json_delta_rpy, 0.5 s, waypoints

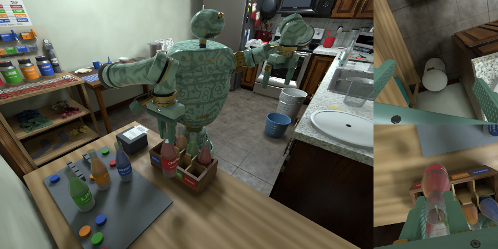R 545 -317 280, 0 0 -100, -85 -53 0, 26. L 427 199 349, 0 0 -100, 0 100 0, 110. Base. Camera 979 -406 615, -79 28 -55, 33 94 0

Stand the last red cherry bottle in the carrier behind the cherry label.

{"right": {"position": {"x": 1.6, "y": 101.9, "z": 11.1}, "rotation": {"roll": 0.1, "pitch": -0.1, "yaw": 0.1}, "grip": 0.00}, "left": {"position": {"x": -0.4, "y": 0.4, "z": 0.1}, "rotation": {"roll": -0.1, "pitch": -0.1, "yaw": 0.0}}, "base": {"forward": -0.1, "left": -0.1, "turn_left": 0.0}}
